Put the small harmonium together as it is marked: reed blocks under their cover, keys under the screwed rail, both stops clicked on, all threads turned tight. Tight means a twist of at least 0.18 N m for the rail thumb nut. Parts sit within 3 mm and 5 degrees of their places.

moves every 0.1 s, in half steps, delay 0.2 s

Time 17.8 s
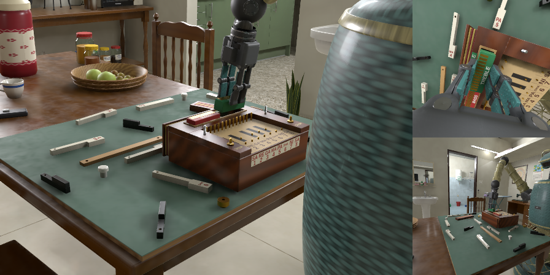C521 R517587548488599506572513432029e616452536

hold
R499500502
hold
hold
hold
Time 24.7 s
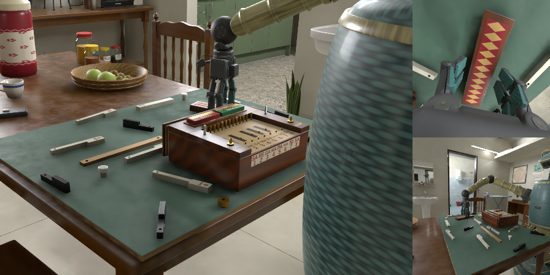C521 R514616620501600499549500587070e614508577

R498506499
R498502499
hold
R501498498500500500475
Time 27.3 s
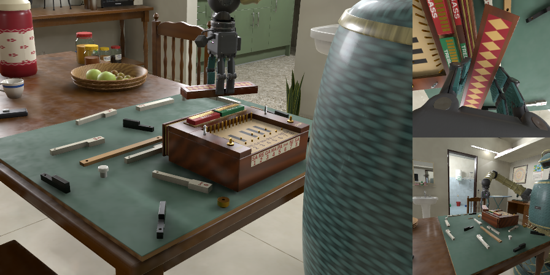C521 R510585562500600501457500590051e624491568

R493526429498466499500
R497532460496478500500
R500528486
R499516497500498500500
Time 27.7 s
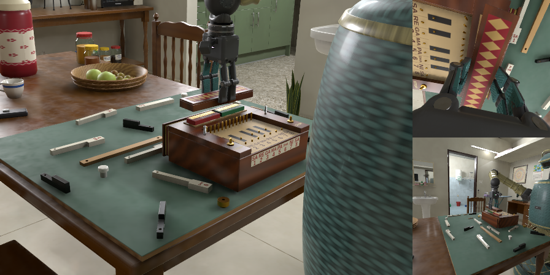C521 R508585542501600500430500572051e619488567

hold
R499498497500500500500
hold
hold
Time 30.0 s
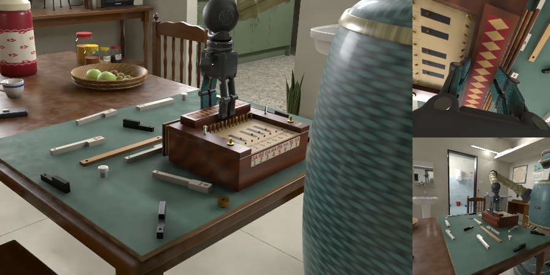C521 R508594540501600500427501569051e616491569

hold
hold
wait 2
R501488498
R502474501501500498500
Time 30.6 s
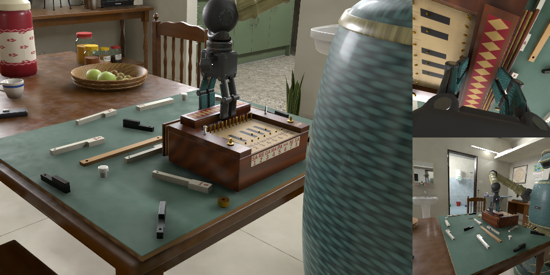C521 R508594540501600500427501569061e615491569

R501450510501504498500
R500438526500510500472
R504454564500522500500
R510486599500532500500
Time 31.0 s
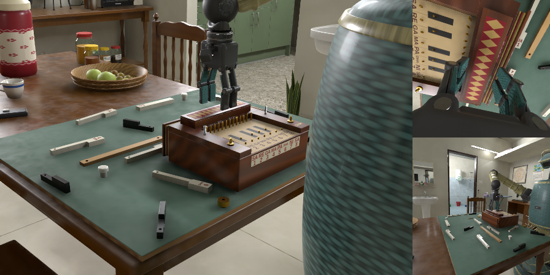C521 R508586542502600500429501570061e617489568

R509512620500540500500
R510524621500546500500
R510528621502550501500
R510530621502550501500
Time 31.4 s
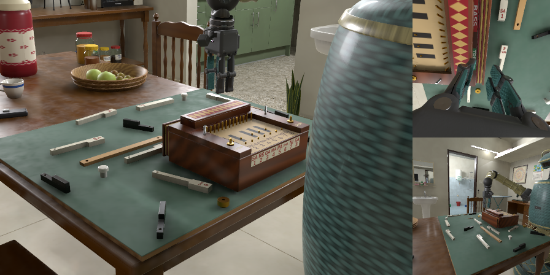C521 R510584563501600499448502586033e624491568

R510530621503548499500
R509530620503548499500
R509528620502550501500
R509528620502550501500
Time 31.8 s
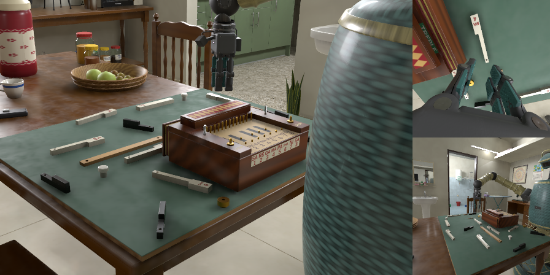C521 R512590589501600499482501598033e625496571

R509530622503548499500
R508530621503548499500
R508528621503550502500
R509528620504550500500
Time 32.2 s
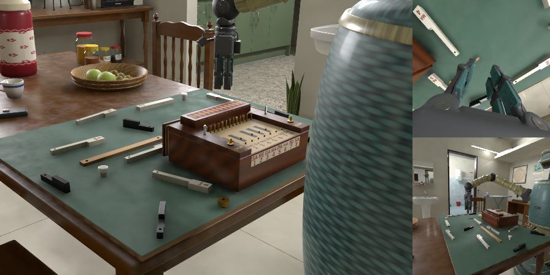C521 R514596615501600498518502598033e621501573

R510530618503548499500
R506530613503544499500
R505532596504536500500
R504532576504526500500
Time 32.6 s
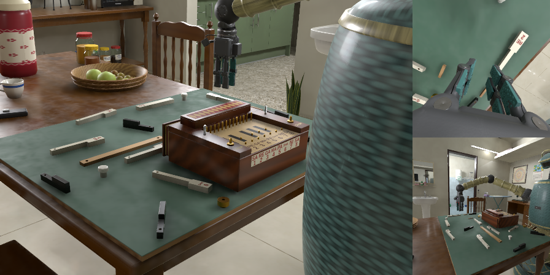C521 R516602637501600498548501587033e613507576

R503530547502514501500
R499526521502506501500
R500516504
R500502500
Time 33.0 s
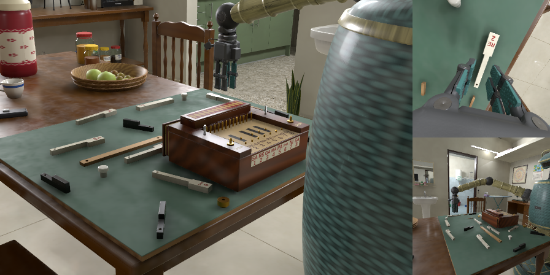C521 R518609654500600499565501576033e604515579

hold
hold
R500510500501500498497
R499520502498502499500
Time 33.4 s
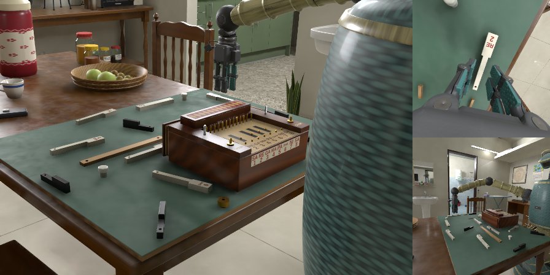C521 R518610655500600500566500575033e604516579

R499530502
R499534502
R500526500
R498514499
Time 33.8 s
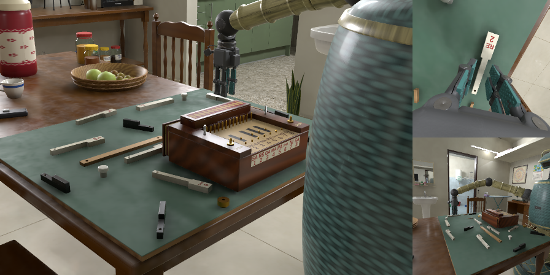C521 R518615655500600499566501575030e602518580

hold
hold
R501500498501500498477
hold
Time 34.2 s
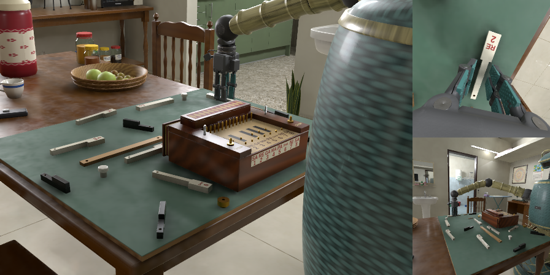C521 R517618655500600499566501575030e602520580

R498498499500500500500
hold
hold
hold
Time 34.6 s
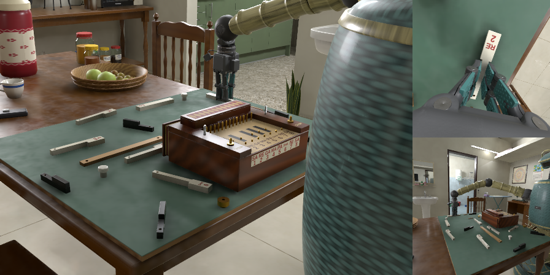C521 R517619655501600499566500575012e602520580

R501498498500500500504
hold
hold
R498498499
hold
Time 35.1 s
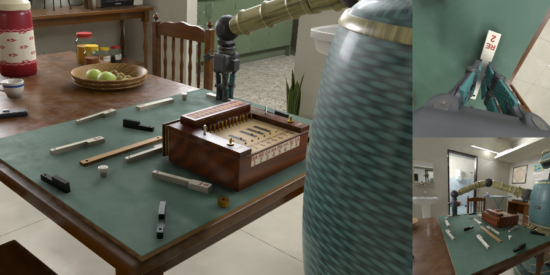C521 R518619655501600499566500575012e602520580

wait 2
R501486498
R500470496
R499448483500494500500
R499436464500486500500
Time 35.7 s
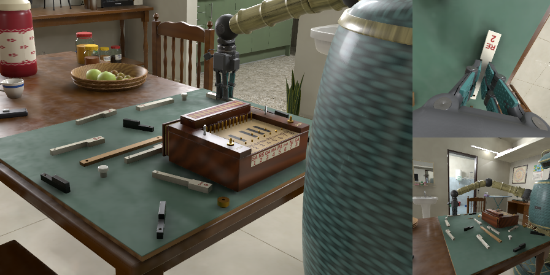C521 R518618655501600499566500575012e602520580

R500440429500474500500
R499454397500460500500
R498462380500446500500
R500466379498434499500
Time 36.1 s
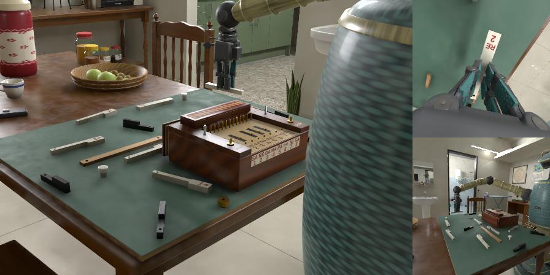C521 R517605645500600500555500584012e609512578

R501468377497428498500e550470485
R499468376497424498500
R498466377498422499500
R498466377498422499500
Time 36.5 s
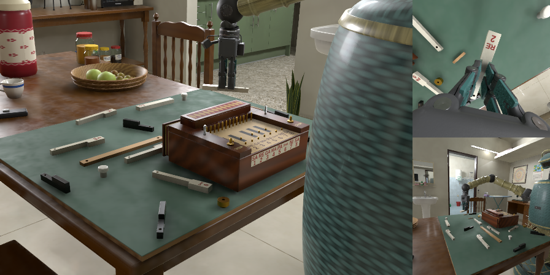C521 R517599622500600500516500599012e622504575

R500466379498422499500
R500468379498422499500
R499466376498422499500
R499468376498422499500
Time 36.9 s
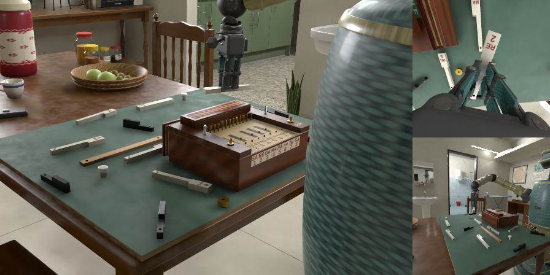C521 R517591593500600501453500588012e630501572

R500468379498424499500
R498468377497422498500
R498468377497422498500
R498466377498422499500
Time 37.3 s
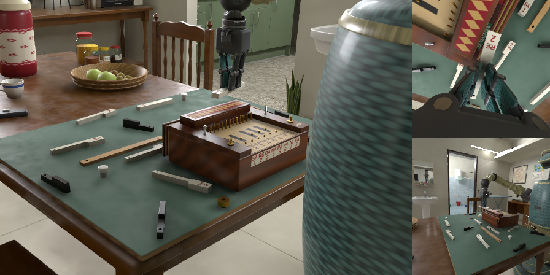C521 R518585570500600501416499555012e634498570

R498466377498422499500
R500466379498422499500
R498470377497424498500
R498478377497424498500
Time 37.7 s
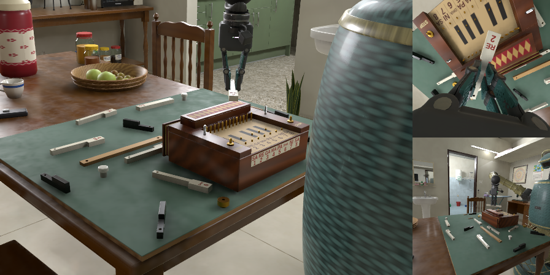C521 R518576541500600501400501493012e632494569

R498508385498430499500
R498542399497440501500
R498566437496454500500
R500574471497466498500
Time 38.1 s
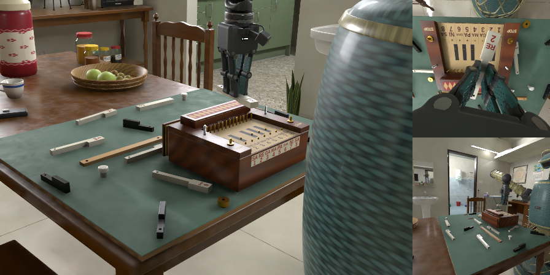C521 R518575517501600501417501444012e623489567

R500560493498480499500
R499536497499492502500
R499516497
hold
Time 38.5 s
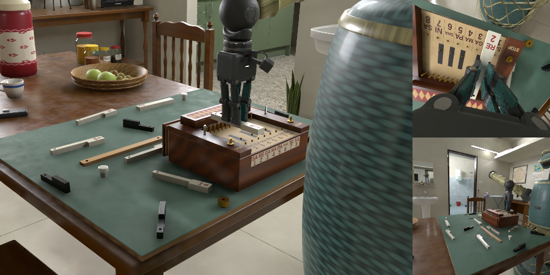C521 R518589511501600500431501427012e615493570

hold
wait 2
R499502502
R496506502
R497506501
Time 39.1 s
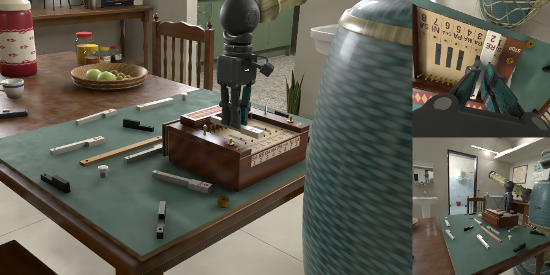C521 R518590511501600500431500427012e614494571

R500506500
R500504500502500501500
R500504500
R498506499
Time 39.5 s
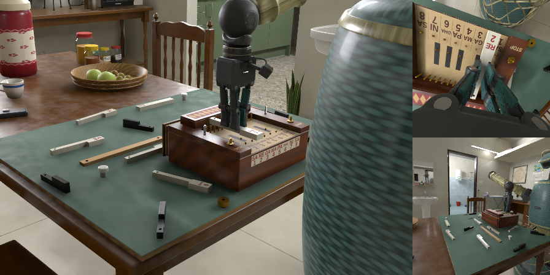C521 R517591511501600500431500427012e614495571

R498508499
R500508500
R500506500
R500508500
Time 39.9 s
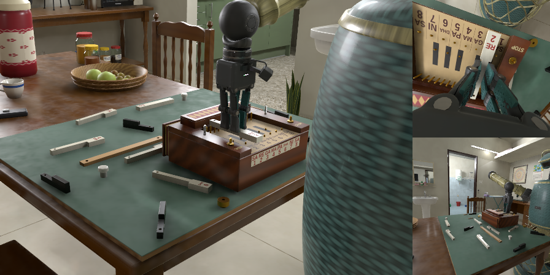C521 R517593511500600500431501427012e613495571

R500508500
R498510499
R498508499
R500508500
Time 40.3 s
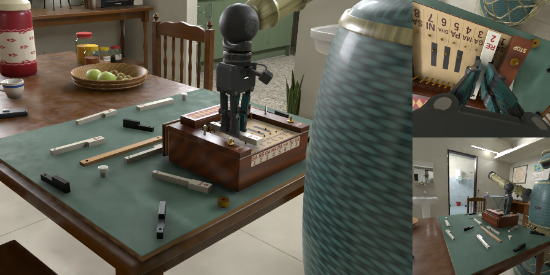C521 R517594511500600500431500427012e613496571

R500508500
R500506500
R500502500501500498510
R500500500501500498505
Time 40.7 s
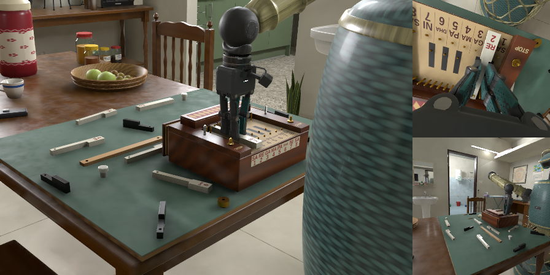C521 R517596511500600500431500427012e612497572

R499500497500500500500
hold
hold
R500500500
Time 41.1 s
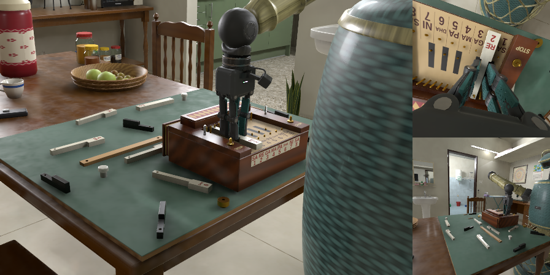C521 R517596511501600500431501427017e611497572

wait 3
R498486499
R498468499
R490440501500506500500
R475426505500516500517
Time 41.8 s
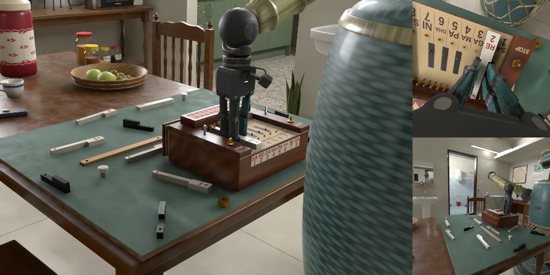C521 R517596511501600500431501427017e612496572

R436438518500530500500
R399468528500540500500
R379498534500548500500
R376518534500554500500
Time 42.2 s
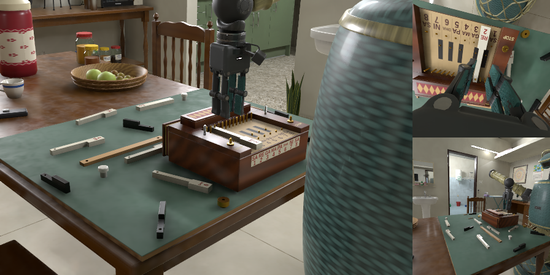C521 R511582513500600500423501436035e611490568

R377526533502556501500
R376530534501556503500
R375530536501556503500
R375528536501556503500
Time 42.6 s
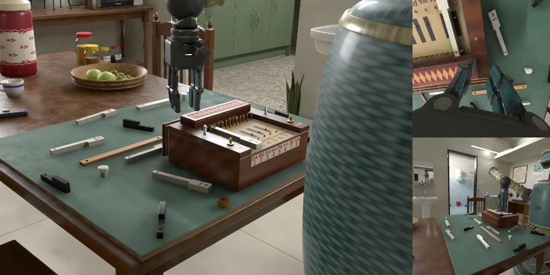C521 R485584520502600500405502469034e588487564

R375528536501556503500
R375528536503556502500
R376528534503556502500
R376530534502558504500
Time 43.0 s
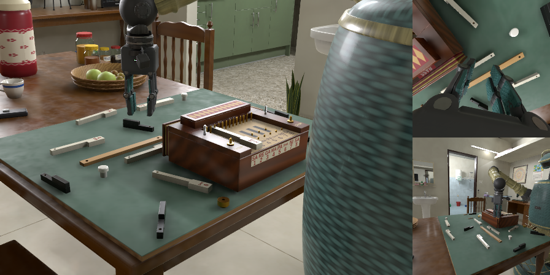C521 R458590528501600499401502510034e566491559

R377534535502556504500
R385542535501552503500
R407554526501544503500
R436562518503534502500
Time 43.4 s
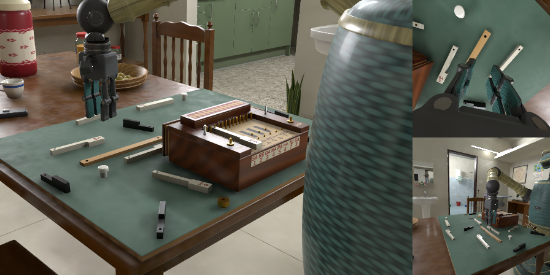C521 R432597535501600499413501550034e544498550

R467552510503520502500e463530483
R488538504501510503500e485514493
R499518502e497504501
Re502500501
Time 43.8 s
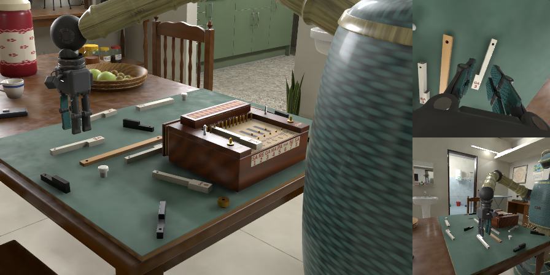C521 R417608539501600500429501570034e529509544

R502500501502500501500
hold
R500500500500500500497
R498508503
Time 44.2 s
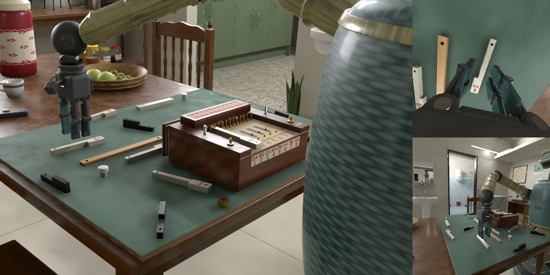C521 R417611539500600500430500571034e529509544

R495518504
R495530504501500498500
R495534504
R497528501
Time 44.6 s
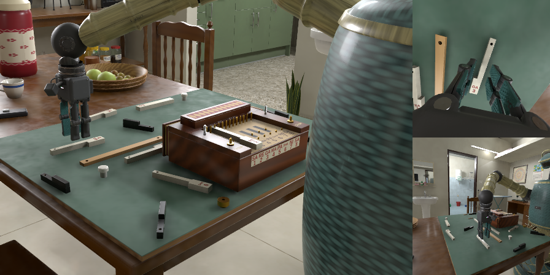C521 R416612540500600500430500571031e528511544

R500516500
hold
hold
R498500499498502499476
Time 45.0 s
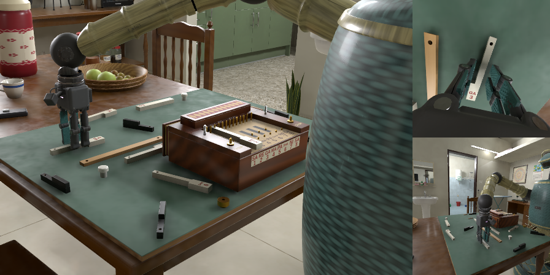C521 R416618540501600500430501571031e527514544

hold
R500500500500500500500
hold
hold
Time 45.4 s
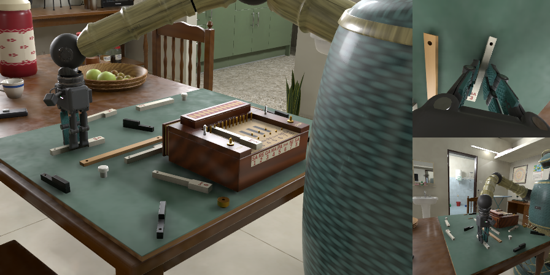C521 R416618540501600499430501572019e526515544

hold
R500500500500500500504
hold
hold
hold
